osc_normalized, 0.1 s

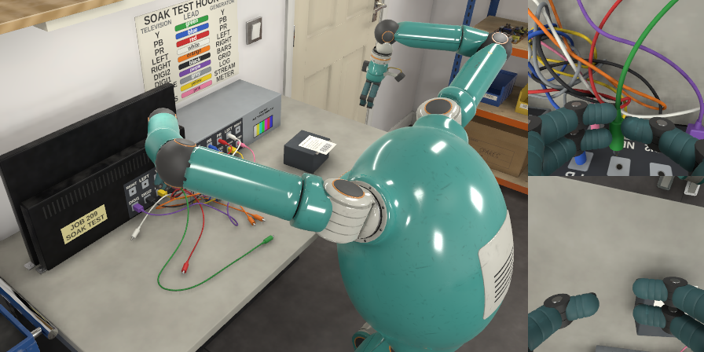R 345 -400 1051, 10 2 -99, -25 97 -1, 26, tips 0 -22 130, 12 21 131, -12 21 130. L 610 193 944, 16 -18 -97, 4 98 -18, 5, tips 0 13 130, 12 -8 131, -12 -10 131. Base. Camera -318 931 1785, 52 -63 -57, -77 -64 1

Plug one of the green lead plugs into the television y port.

[0.000, 0.000, 0.000, 0.000, 0.000, 0.000, 0.58, 0.000, 0.000, 0.000, 0.000, 0.000, 0.000, 0.000, 0.000, 0.000, 0.008, -0.002, -0.010, 0.000, 0.000, 0.000, 1.00, 0.000, 0.000, 0.000, 0.000, 0.000, 0.000, 0.000, 0.000, 0.000, 0.000, 0.000, 0.000]
